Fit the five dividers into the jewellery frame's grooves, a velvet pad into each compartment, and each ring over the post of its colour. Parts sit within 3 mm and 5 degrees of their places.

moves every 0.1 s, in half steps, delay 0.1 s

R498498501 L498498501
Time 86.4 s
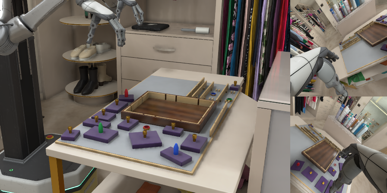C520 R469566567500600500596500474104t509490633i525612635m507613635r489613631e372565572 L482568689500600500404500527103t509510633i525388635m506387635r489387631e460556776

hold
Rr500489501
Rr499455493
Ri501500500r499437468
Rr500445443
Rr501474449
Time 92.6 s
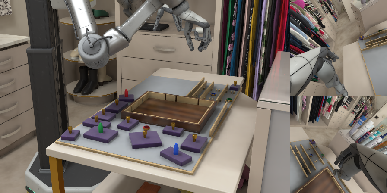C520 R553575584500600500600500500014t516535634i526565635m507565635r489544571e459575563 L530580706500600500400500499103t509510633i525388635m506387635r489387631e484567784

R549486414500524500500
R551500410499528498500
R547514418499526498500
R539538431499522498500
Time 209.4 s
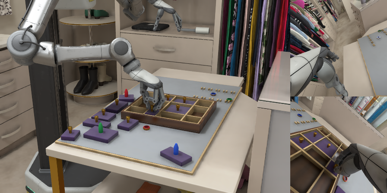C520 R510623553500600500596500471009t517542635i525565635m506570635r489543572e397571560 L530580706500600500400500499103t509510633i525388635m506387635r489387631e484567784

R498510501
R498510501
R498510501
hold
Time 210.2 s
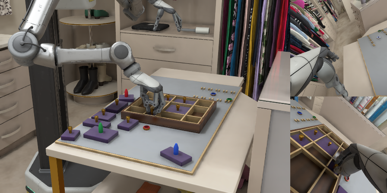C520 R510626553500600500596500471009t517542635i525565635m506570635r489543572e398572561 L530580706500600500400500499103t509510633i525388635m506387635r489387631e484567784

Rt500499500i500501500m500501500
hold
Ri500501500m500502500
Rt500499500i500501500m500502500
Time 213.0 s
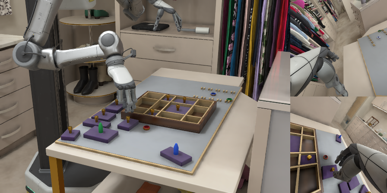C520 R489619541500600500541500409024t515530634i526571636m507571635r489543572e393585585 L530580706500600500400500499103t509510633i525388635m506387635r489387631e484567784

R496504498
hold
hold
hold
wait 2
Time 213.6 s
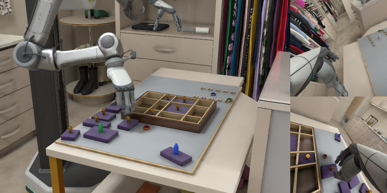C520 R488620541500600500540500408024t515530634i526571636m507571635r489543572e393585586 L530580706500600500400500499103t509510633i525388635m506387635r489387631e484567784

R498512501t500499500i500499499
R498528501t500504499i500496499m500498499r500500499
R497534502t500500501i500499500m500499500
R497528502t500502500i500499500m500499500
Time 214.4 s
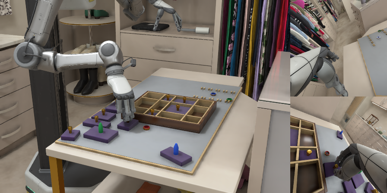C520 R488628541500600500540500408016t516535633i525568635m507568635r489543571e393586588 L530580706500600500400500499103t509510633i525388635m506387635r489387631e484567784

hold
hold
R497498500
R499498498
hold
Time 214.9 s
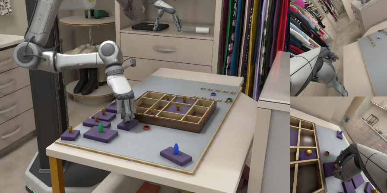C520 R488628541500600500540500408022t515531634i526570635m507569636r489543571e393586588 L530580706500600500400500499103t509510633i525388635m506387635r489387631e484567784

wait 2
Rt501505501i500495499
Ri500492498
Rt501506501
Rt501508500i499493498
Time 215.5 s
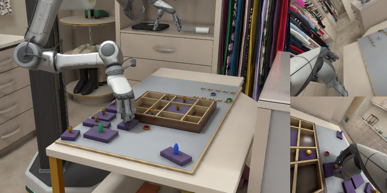C520 R488628540500600500540500408017t516535635i526565634m507569636r489543571e393586588 L530580706500600500400500499103t509510633i525388635m506387635r489387631e484567784

Ri499494498
Rt502511498i498493498
Rt502513497
hold
hold
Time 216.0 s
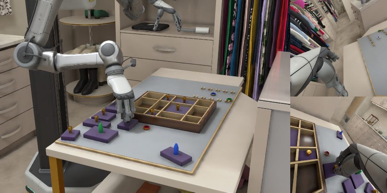C520 R488628540500600500540500408011t517539636i525563634m507569636r489543571e393586588 L530580706500600500400500499103t509510633i525388635m506387635r489387631e484567784

Rt502510497
Rt502508498
hold
R498494501
R498476501
R498452501e501492480
R500432503500496500500
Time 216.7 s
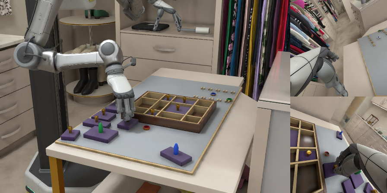C520 R488626540500600500540500408011t517539636i525563634m507569636r489543571e393586588 L530580706500600500400500499103t509510633i525388635m506387635r489387631e484567784

R499426506501490502500
R504446512501476502500
R507470520503458500500
R509488523506442501500
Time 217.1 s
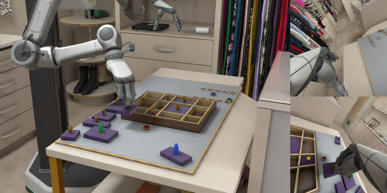C520 R489613542500600500547501412011t517539636i525563634m507569636r489543571e392583581 L530580706500600500400500499103t509510633i525388635m506387635r489387631e484567784

R510496525507434500500
R510498525508430497500e456428428
R507498524509428496500e463418421
R507498524509428496500
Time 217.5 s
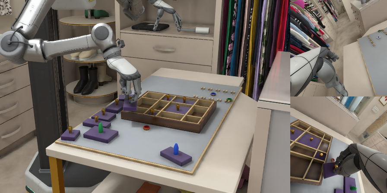C520 R491612547498600504581504441011t517539636i525563634m507569636r489543571e384572569 L530580706500600500400500499103t509510633i525388635m506387635r489387631e484567784

R508500521509428496500
R508500521510430493500
R509498523510430493500
R510498525510432493500
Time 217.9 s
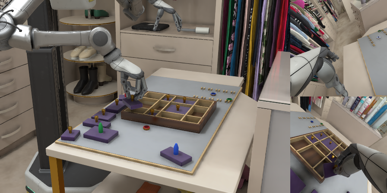C520 R493612551497600508599504490011t517539636i525563634m507569636r489543571e382553552 L530580706500600500400500499103t509510633i525388635m506387635r489387631e484567784

R510498525510436493500
R509500520508450494500
R507506517505462494500
R503516510504478495500
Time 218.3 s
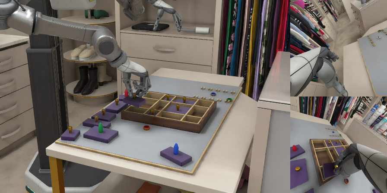C520 R495612556497599513594499534011t517539636i525563634m507569636r489543571e392533535 L530580706500600500400500499103t509510633i525388635m506387635r489387631e484567784

R499522506502492499500
R497518502
R498508501
R498502501
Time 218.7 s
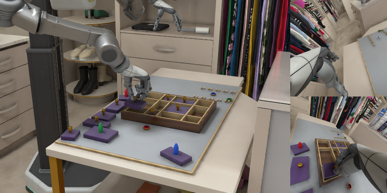C520 R496616558497599514590497543011t517539636i525563634m507569636r489543571e396532533 L530580706500600500400500499103t509510633i525388635m506387635r489387631e484567784

hold
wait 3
R500500503
R502504503500496497500
R504506502499496496500
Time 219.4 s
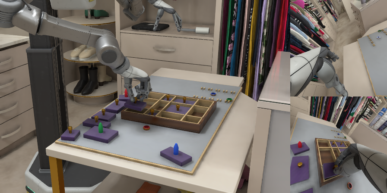C520 R496617558497599514590497543011t517539636i525563634m507569636r489543571e396532533 L530580706500600500400500499103t509510633i525388635m506387635r489387631e484567784

R503506500
R500506500
R500504497
R501500494
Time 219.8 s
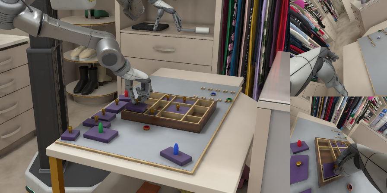C520 R497619558498599514590495544011t517539636i525563634m507569636r489543571e397533534 L530580706500600500400500499103t509510633i525388635m506387635r489387631e484567784

R499502498494498499500
R496504505489498498500
R495506511485500496500
R497508510486502498500
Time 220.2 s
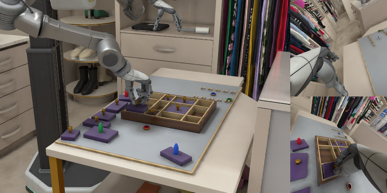C520 R497620557499599510589496545011t517539636i525563634m507569636r489543571e397534534 L530580706500600500400500499103t509510633i525388635m506387635r489387631e484567784

R496510508488500496500
R497510507489500498500
R497508507
R498508504
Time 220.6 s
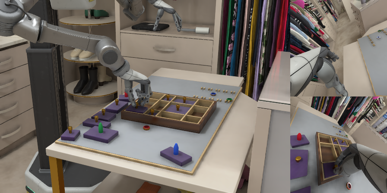C520 R497622558501600501589499545011t517539636i525563634m507569636r489543571e394540538 L530580706500600500400500499103t509510633i525388635m506387635r489387631e484567784

R498510501499500498500
R498510501
R498510501
R498508501
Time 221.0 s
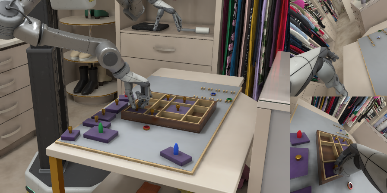C520 R497624558501600500589499545011t517539636i525563634m507569636r489543571e394543539 L530580706500600500400500499103t509510633i525388635m506387635r489387631e484567784

R500504503
hold
hold
Rt501503499i499494498
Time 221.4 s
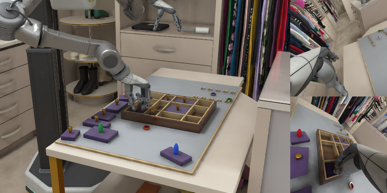C520 R497626559501600500589499545011t517539636i525563634m507569636r489543571e394544539 L530580706500600500400500499103t509510633i525388635m506387635r489387631e484567784

Rt500501499i500497499
Rt500501500i500501500
Rt500501500m500501500
Rt500499500i500501500m500502500
Ri500501500
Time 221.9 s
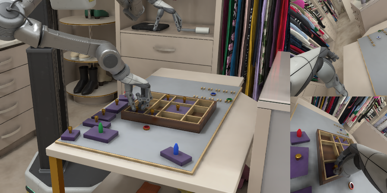C520 R497626559501600500589499545013t516538636i525564634m507570636r489543571e394544539 L530580706500600500400500499103t509510633i525388635m506387635r489387631e484567784

R498500501t500498500i500502500m500503500
Rt499494499i500507500m500506500
R498498501t499492499i500508501m500505500
Rt499494499m500502500
Ri500502501m500499500
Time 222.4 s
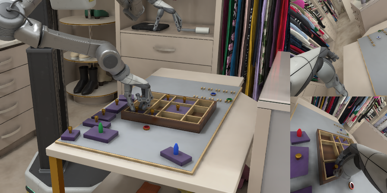C520 R497626559501600500589499545024t516533635i525571635m507576636r489543571e394544539 L530580706500600500400500499103t509510633i525388635m506387635r489387631e484567784

Ri500499500m500498500
Rt500497500m500497500
Ri500498500m500497500
Rm500497500
hold
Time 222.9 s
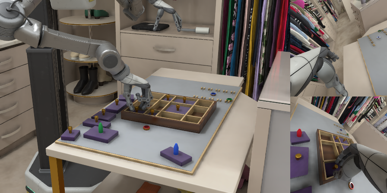C520 R497626558501600500589499545025t515531634i525571635m507572636r489543571e394544539 L530580706500600500400500499103t509510633i525388635m506387635r489387631e484567784

R496496501
R496478501m500499500
R497454502
R497434517t500501500
R496426532
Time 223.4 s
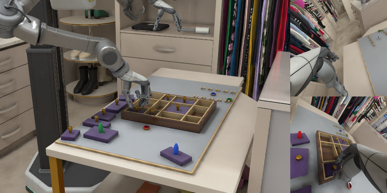C520 R497622558501600500589499545025t515529634i525571636m506571636r489543571e393541538 L530580706500600500400500499103t509510633i525388635m506387635r489387631e484567784

R495442552501500502500
R494472568
R497498561
R497510541
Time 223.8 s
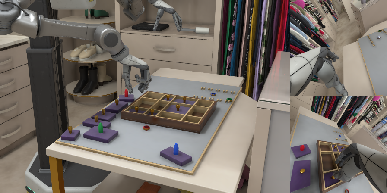C520 R496611568500600500589500545024t515530634i525571635m506571635r489543571e391540539 L530580706500600500400500499103t509510633i525388635m506387635r489387631e484567784

R498510521
R497504510
hold
hold
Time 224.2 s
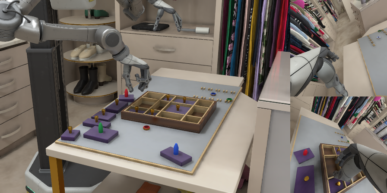C520 R496613573500600500589500545024t515530634i525571635m506571635r489543571e390545541 L530580706500600500400500499103t509510633i525388635m506387635r489387631e484567784

hold
R498498501498500501500 B500500492
B501500476
B501500457
B502500446
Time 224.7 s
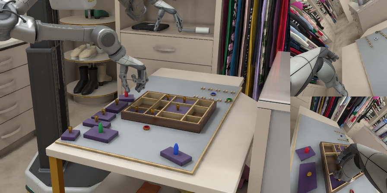C520 R491612570500600500591501541024t515530634i525571636m506571635r489543571e387545542 L531580701500600500400500503103t509510633i525388635m506387635r489387631e487567782

B502500444
B502499452
B501499468
hold
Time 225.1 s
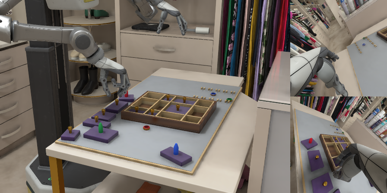C520 R475613559500600500596500527024t515530634i525571635m506571635r489543571e367545547 L534580682500600500402500518103t509510633i525388635m507387635r489387631e503567769

hold
hold
hold
hold
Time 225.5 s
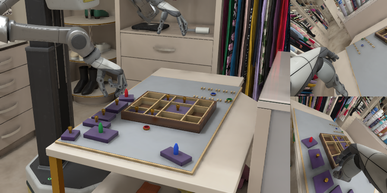C520 R474612558500600500597500526024t515530634i525571635m506571635r489543571e364545548 L534580682500600500402500519103t509510633i525388635m506387635r489387631e505567767

R499492520500508500500i501499500m500499500
R501484546500520500500t500503499m500498499
R503488574500538500500t500501500m500499500
R506500591500552500500
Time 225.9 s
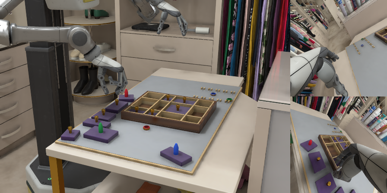C520 R474611564500600500599500516022t515532634i526570635m506569635r489543571e363550553 L534580681500600500402500519103t509510633i525388635m506387635r489387631e505567767

R506518584499548498500
R505534565499534498500
R502542538500518500500
R502536516
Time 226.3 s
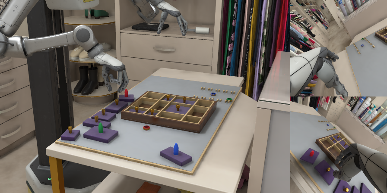C520 R475616580500600500599500486022t515531634i526570635m506570635r489543571e363573580 L534580682500600500402500519103t509510633i525388635m506387635r489387631e505567766

R498522504
R498510501
R498504501
hold
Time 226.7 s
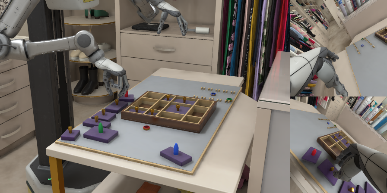C520 R475620580500600500599500485022t515531634i526570635m506570635r489543571e363575585 L534580681500600500402500519103t509510633i525388635m506387635r489387631e505567766

hold
R498498501
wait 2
R498514501
R497528500
R497532500
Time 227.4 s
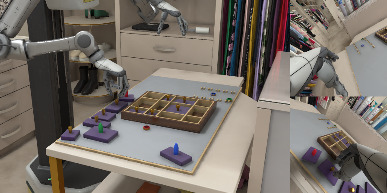C520 R475621580500600500599500485022t515531634i526570635m506570635r489543571e363575585 L534580681500600500402500519103t509510633i525388635m506387635r489387631e505567767

R497528500
R498516501
hold
R498500501
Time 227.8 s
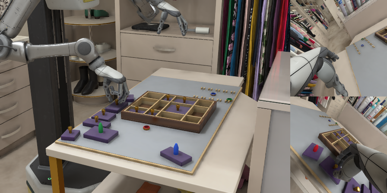C520 R475627580500600500599500486022t515531634i526570635m506570635r489543571e363576587 L534580681500600500402500519103t509510633i525388635m506387635r489387631e505567767

hold
Rt501507500i499496500
R498498501t501506501i499492498
Rt501506501i499492498
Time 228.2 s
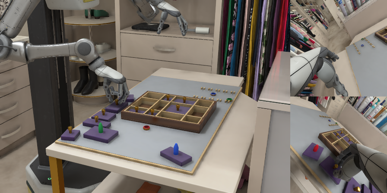C520 R475627580500600500599500486018t516534634i526568636m506570635r489543571e363576587 L534580681500600500402500519103t509510633i525388635m506387635r489387631e505567767

Rt501507500i499492498
Rt501507499i499492497
Rt502512497i499492497
Rt503514496
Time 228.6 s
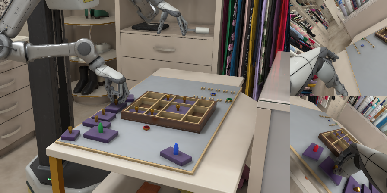C520 R475627580500600500599500485012t516538635i525562634m506570635r489543571e363576587 L534580681500600500402500519103t509510633i525388635m506387635r489387631e505567767

R498498501t503515496
Rt503515496
hold
Rt502513496
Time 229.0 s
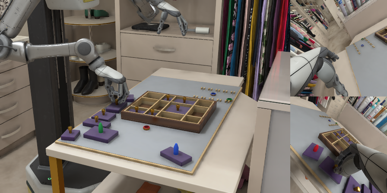C520 R475627580500600500599500485009t517541635i526564634m506570635r489543571e363576587 L534580681500600500402500519103t509510633i525388635m506387635r489387631e505567767

hold
hold
R498476501
R503452500
R518438494
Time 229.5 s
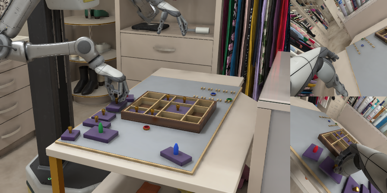C520 R475624580500600500599500485009t517541635i526564635m506570635r489543571e363576587 L534580681500600500402500519103t509510633i525388635m506387635r489387631e505567767

R538438488497500500500
R573448478
R601462470496502498500
R617478464
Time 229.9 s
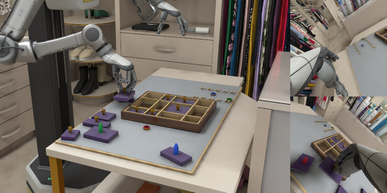C520 R486613577501600499599499485009t517541635i526564635m506569635r489543571e372578579 L534580682500600500402500519103t509510633i525388635m506387635r489387631e505567767

R618490463497502495500
R617494464494502495500
R618496465494502495500
R618498465494502495500
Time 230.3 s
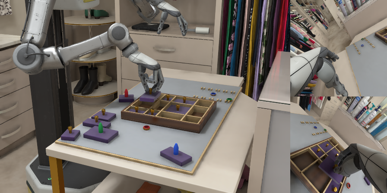C520 R512611569503600496599497484009t517541635i526564635m506570635r489543571e398584570 L534580681500600500402500519103t509510633i525388635m506387635r489387631e505567766

R619500464495502493500
R618502465495502493500
R612504467494502495500
R595506472
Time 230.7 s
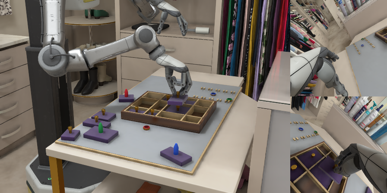C520 R537612561505600493598494482009t517541635i526564635m506570635r489543571e422585567 L534580681500600500402500519103t509510633i525388635m506387635r489387631e505567766

R575508478497502495500
R545512488
R521516495
R504514499
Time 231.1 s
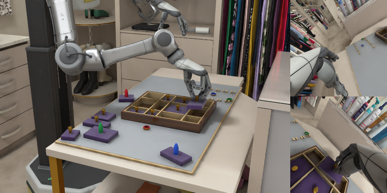C520 R551614557507599491598492481009t517541635i526564635m506570635r489543571e437583567 L534580681500600500402500519103t509510633i525388635m506387635r489387631e505567766

R500508500
hold
hold
hold
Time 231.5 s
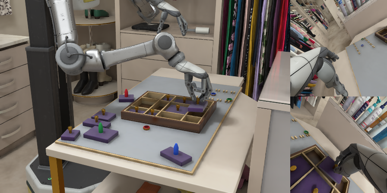C520 R552616556507599491598491482009t517541635i526564635m506570635r489543571e437583568 L534580681500600500402500519103t509510633i525388635m506387635r489387631e505567766

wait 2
R498500501499502498500
R500504500499510498500
R500508500500512497500
R500508503500508497500
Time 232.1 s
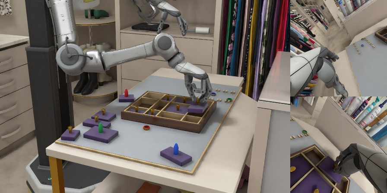C520 R552617556508599490597490477009t517541635i526564635m506570635r489543571e437584569 L534580681500600500402500519103t509510633i525388635m506387635r489387631e505567766

R497508502
R496504505
R494500509
R497502507502500503500
